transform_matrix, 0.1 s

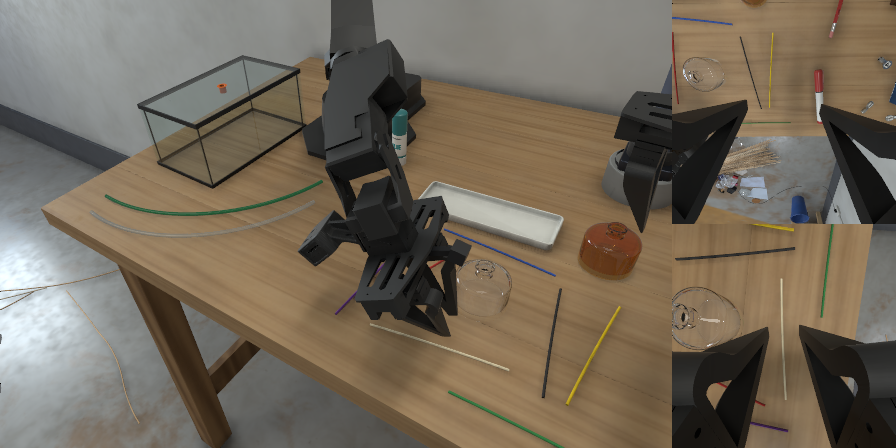R 427 -124 57, -10 41 -91, 98 17 -3, 28. L 348 48 186, -3 0 -100, 7 100 0, 66. Camera 751 -1 463, -61 -48 -63, -57 82 -7
right matrix: -0.145 0.984 -0.101 0.427 0.896 0.174 0.409 -0.124 0.420 -0.031 -0.907 0.057; gripper: 0.028
left matrix: -0.997 0.066 -0.029 0.348 0.066 0.998 -0.001 0.048 0.029 -0.003 -1.000 0.186; gripper: 0.066

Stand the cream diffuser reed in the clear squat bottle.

right matrix: -0.142 0.985 -0.099 0.424 0.891 0.170 0.421 -0.124 0.432 -0.029 -0.902 0.047
left matrix: -0.997 0.066 -0.028 0.348 0.066 0.998 -0.002 0.048 0.028 -0.003 -1.000 0.186
